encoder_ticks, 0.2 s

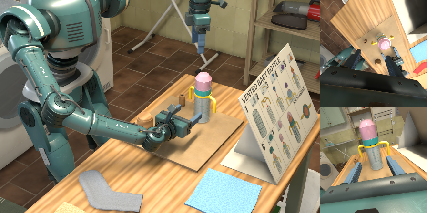R joints 64 26 -93 64 0 50 -117, 528 29 972, 1 100 -7, 100 -1 0, 72. L joints 124 30 -113 87 120 -87 95, 487 144 1168, -1 -1 -100, 70 -71 0, 72. Torso joints 457. Base. Camera 1260 -1218 1951, -47 69 -55, 83 56 0
2781,2345,985,2777,2046,2613,720,72,3459,2386,758,3042,3411,1060,3134,72,457,0,0,2048

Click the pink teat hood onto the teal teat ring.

done
